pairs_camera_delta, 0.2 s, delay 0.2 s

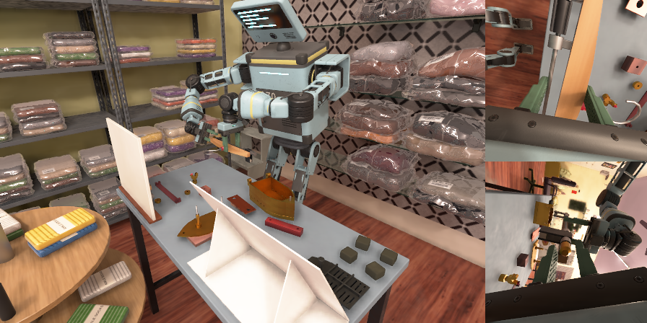R -145 -122 1403, 64 30 -70, 31 -94 -11, 29. L -49 -65 1261, 3 92 40, -76 28 -58, 56. Base. Camera 609, -3 -91 -40

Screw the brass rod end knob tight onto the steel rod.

R: position x=+0 y=+0 z=+0 rotation rx=-33.0 ry=-15.4 rz=+35.8 | L: position x=+0 y=-1 z=-1 rotation rx=+0.2 ry=-0.2 rz=+0.1 grip=-40 | base forward=+0 left=+0 turn_left=+0.0
